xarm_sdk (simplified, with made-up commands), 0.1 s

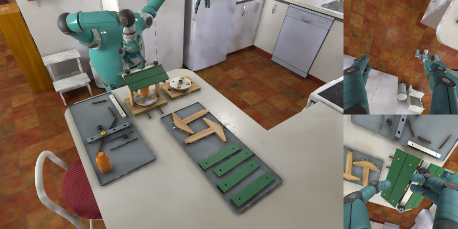R 492 -295 301, 3 2 -100, -100 -9 -3, 36, tips 0 -28 130, 12 26 130, -12 26 130. L 336 518 340, 0 0 -100, 0 -100 0, 126, tips 0 75 145, 12 -74 147, -12 -74 147. Base. Camera 1228 -903 874, -46 56 -69, 77 64 0
right.set_servo_cartesian([491.7, -294.9, 301.0, -178.2, 0.9, -84.9])
right.set_gripper_position(244)
right.move_thumb(0.0, -27.6, 129.8)
right.move_index(11.5, 26.0, 130.5)
right.move_middle(-11.5, 25.6, 130.2)
left.set_servo_cartesian([336.3, 518.4, 340.1, 179.9, -0.2, -0.1])
left.set_gripper_position(850)
left.move_thumb(0.0, 75.1, 145.4)
left.move_index(11.5, -74.0, 146.6)
left.move_middle(-11.5, -74.0, 146.6)
base.move(0.0, 0.0, 0.0)

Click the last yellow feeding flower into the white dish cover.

right.set_servo_cartesian([489.0, -358.5, 289.5, -178.6, 0.7, -89.0])
right.set_gripper_position(247)
right.move_thumb(0.0, -27.5, 129.8)
right.move_index(11.5, 25.5, 130.1)
right.move_middle(-11.5, 25.1, 129.7)
left.set_servo_cartesian([336.3, 518.6, 339.9, 180.0, -0.2, -0.1])
base.move(0.1, 0.0, 0.0)
